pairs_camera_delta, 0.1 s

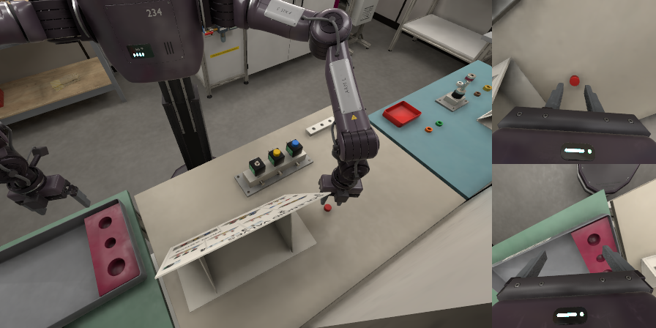R -517 121 686, 1 58 81, 98 -16 10, 110. L 277 120 784, 2 58 81, 100 5 -7, 41. Base. Camera 1620, -2 -58 -81

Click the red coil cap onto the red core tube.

R: position x=+0 y=+0 z=+0 | L: position x=+2 y=+12 z=+18 | base forward=+0 left=+0 turn_left=+0.0
